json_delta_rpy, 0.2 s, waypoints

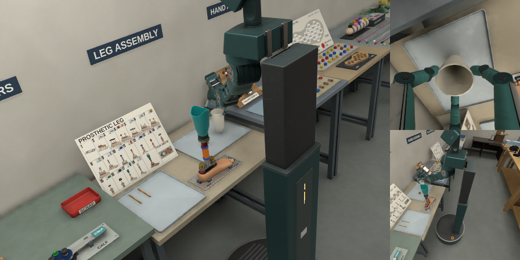R 578 -326 148, 0 0 -100, -63 78 0, 70, tips 0 -44 152, 37 21 152, -38 22 152. Base. Camera -745 984 1119, 66 -56 -50, -70 -70 -14

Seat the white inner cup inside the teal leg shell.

{"arm": {"position": {"x": 14.0, "y": 17.7, "z": 36.9}, "rotation": {"roll": 0.0, "pitch": 0.0, "yaw": 1.0}, "grip": 0.37, "thumb": {"thumb_x": 0.0, "thumb_y": 9.9, "thumb_z": -2.0}, "index": {"index_x": -12.7, "index_y": -7.6, "index_z": -3.1}, "middle": {"middle_x": 13.1, "middle_y": -7.5, "middle_z": -3.4}}}
